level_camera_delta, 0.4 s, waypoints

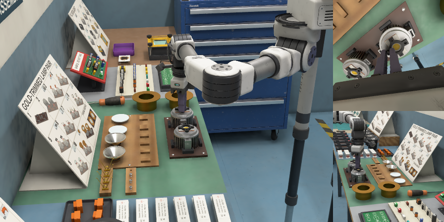R 39 653 1387, 0 100 0, 31 -1 95, 8. Base. Camera 741, -1 43 90, 100 2 0

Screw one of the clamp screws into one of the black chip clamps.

R500501500500598500515 B500500500
